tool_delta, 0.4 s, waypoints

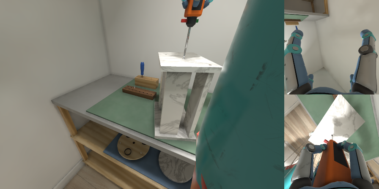R 153 -75 404, -2 100 0, 98 2 -21, 35, tips 0 -23 122, 26 0 122, 0 26 122, -22 0 122. L -468 170 -191, -22 2 97, -73 66 -18, 126, tips 0 86 115, 86 0 115, 0 -86 115, -86 0 115. Base. Head -55 30. Camera 403, 0 50 87, 100 0 0

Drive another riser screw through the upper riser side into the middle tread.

R501501517499499500486t500537471i451500455m500452454r546500454 L500499501500500500500t500500500i500500500m500500500r500500501 B500500500
